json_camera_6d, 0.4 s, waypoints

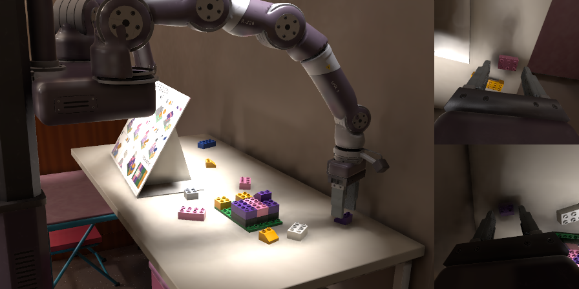R 303 153 1132, -1 96 27, -67 19 -71, 51. L -260 -58 1756, -2 96 27, -46 -25 86, 67. Base. Camera 481, 2 -96 -27
{"right": {"position": [0.303, 0.153, 1.132], "rotation": [0.738, 0.194, -0.646, -0.675, 0.194, -0.712], "gripper": 0.051}, "left": {"position": [-0.260, -0.058, 1.756], "rotation": [-0.890, 0.109, -0.443, -0.456, -0.247, 0.855], "gripper": 0.067}, "base": [0.000, 0.000, 0.000]}

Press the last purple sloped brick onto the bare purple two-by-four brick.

{"right": {"position": [0.303, 0.164, 1.135], "rotation": [0.738, 0.194, -0.647, -0.675, 0.195, -0.712], "gripper": 0.051}, "left": {"position": [-0.260, -0.058, 1.756], "rotation": [-0.890, 0.109, -0.443, -0.456, -0.246, 0.855], "gripper": 0.067}, "base": [0.000, 0.000, 0.000]}
